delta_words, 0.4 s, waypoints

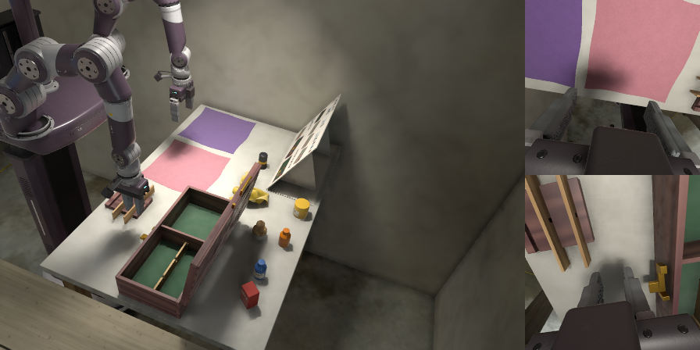R -309 953 886, 1 100 0, 94 -1 -35, 30. L -217 849 1304, 1 100 0, -36 0 -93, 94. Base. Camera 1060, 7 66 75, 99 -11 0

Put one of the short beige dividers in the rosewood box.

R left 60 down 33 away 86 tipaway 0 L right 0 tipaway 0
